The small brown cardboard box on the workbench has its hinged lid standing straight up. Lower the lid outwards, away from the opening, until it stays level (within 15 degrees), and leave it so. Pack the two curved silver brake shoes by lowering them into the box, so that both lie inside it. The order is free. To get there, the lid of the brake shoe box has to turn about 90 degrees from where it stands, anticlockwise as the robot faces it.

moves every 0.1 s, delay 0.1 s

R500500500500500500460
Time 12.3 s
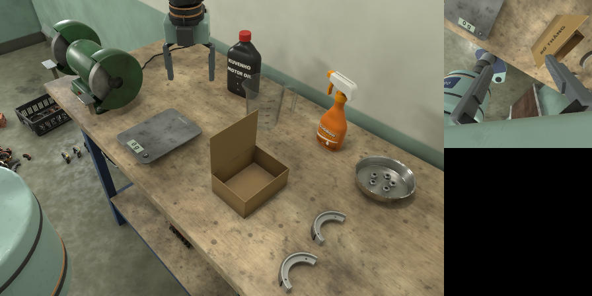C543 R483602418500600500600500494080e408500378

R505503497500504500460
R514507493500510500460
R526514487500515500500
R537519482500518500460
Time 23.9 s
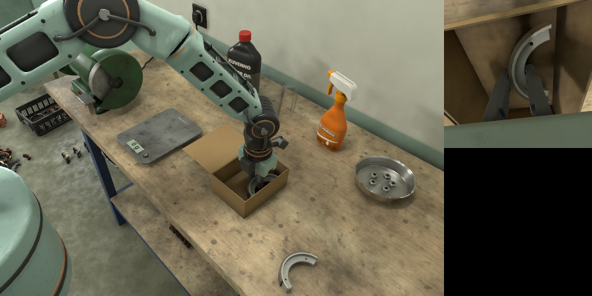C543 R522676401502600502568500427019e453551388

hold
hold
hold
hold
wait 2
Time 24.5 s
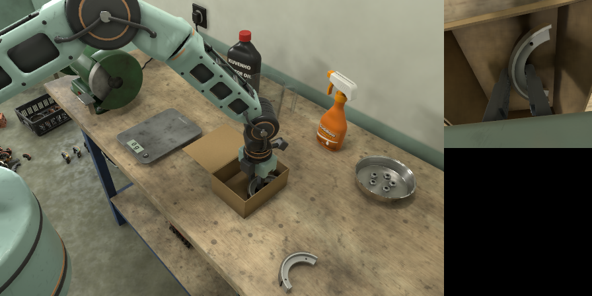C543 R522677401503600502568500426021e453551388

hold
hold
R499488499
R499474499
R500457498
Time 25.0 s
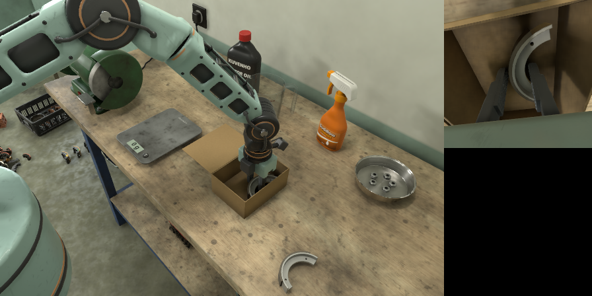C543 R522676401502600502568500427029e453551388

R501451494499500500503
R505458478499501501500
R510471460
R513486445
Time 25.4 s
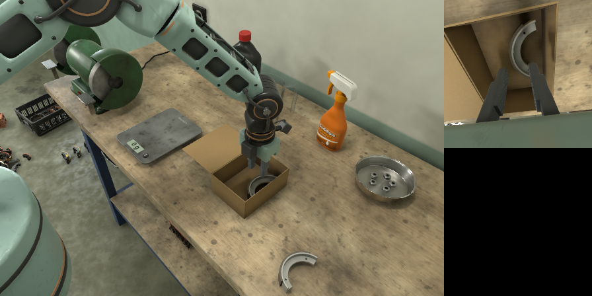C543 R522660398502600502568500426028e449540386

R514496442
R513503442499500501500
R514508442
R515512441
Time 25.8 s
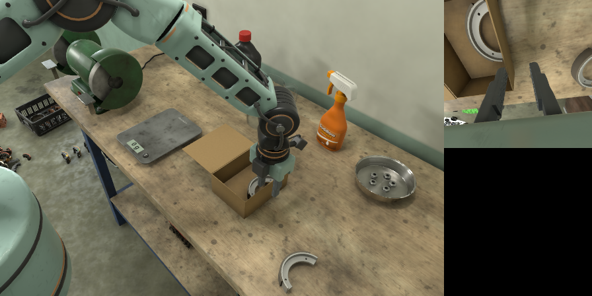C543 R527657378501600501567500426032e452539374

R514515442
R513516444
R512517448499501500500
R510514458
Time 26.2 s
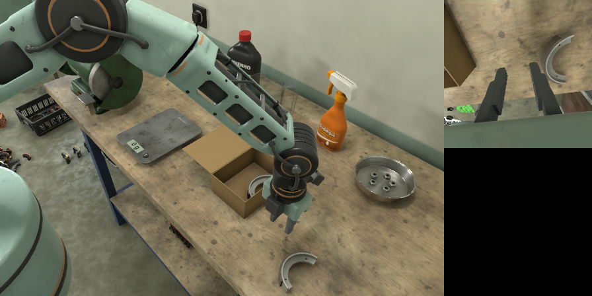C543 R532662356501600501567500426032e457544363

R507511470499501501500
R503506484
R501502493
R500500499
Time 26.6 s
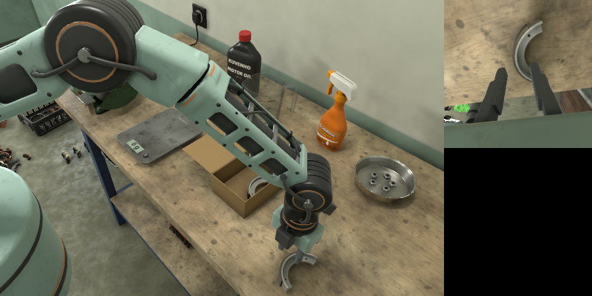C543 R535667344500600500566500425032e461549356

hold
hold
hold
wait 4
R499513501
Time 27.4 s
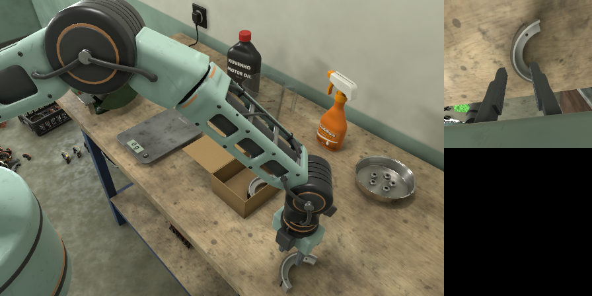C543 R535667344500600500566500425032e461549356

R500525501
R500529500
R501521499
R500512500
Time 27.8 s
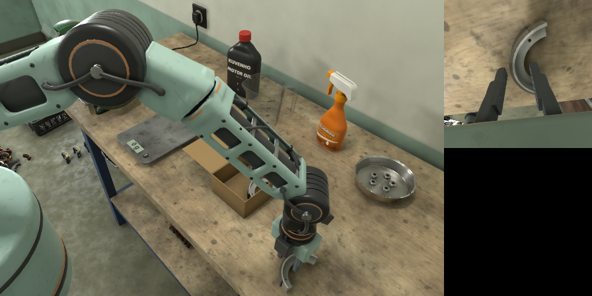C543 R535675344499600500566500425032e463554356

R499507500
hold
hold
R500499500
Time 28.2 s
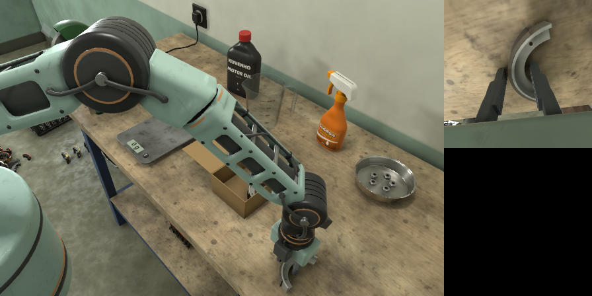C543 R535678344500600500566500425032e463557355

R500499500500500500468
hold
hold
hold
R500500500
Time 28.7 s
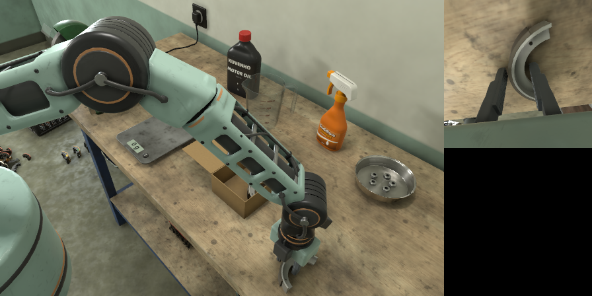C543 R535678344500600500566500425024e463557355

hold
hold
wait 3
R499487501500497500500
R498474504500494500500
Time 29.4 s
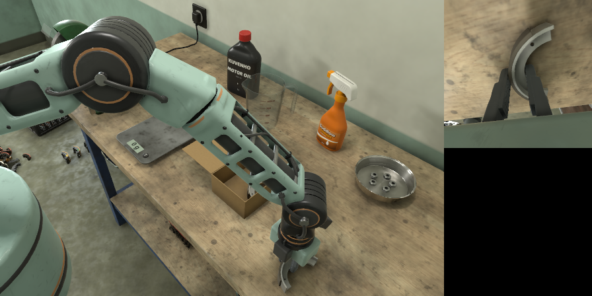C543 R535678344500600500566500425019e463556355

R493459513500489500500
R486454524500485500500
R479459538500483500500e478459520
R473469546500482500500e478464525
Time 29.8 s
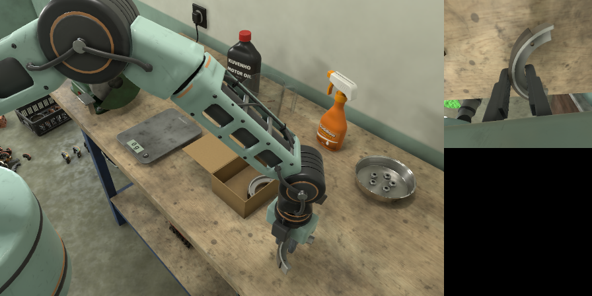C543 R532664350500600500577500436019e459546357

R469482553500482501500
R468490555500482501500
R468496557500482500500
R467499557500482500500
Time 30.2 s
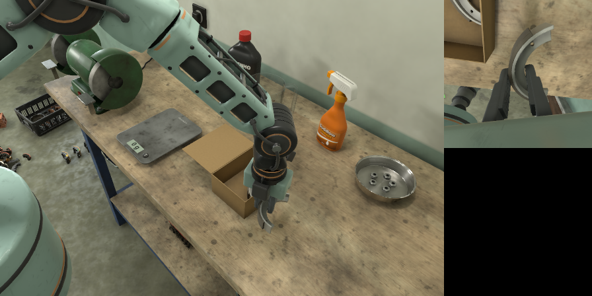C543 R521657369500600500589500455019e451534367

R468499556500482500500
R470500553500482501500
R476499543501482500500
R482500531501483500500
